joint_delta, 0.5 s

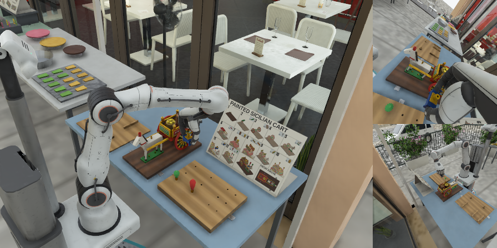R joints 22 7 96 1 106 -142, 513 -54 183, -1 -1 -100, 15 99 -2, 26, tips 21 34 176, 21 99 178, 9 64 89, -14 61 79, -31 59 72. Torso joints 386. Base. Camera -287 -797 1048, 59 56 -59, 71 -71 3

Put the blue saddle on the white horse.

R373405608547435583485t501521496i503479495m500500500r500500500l501500500 B500500500
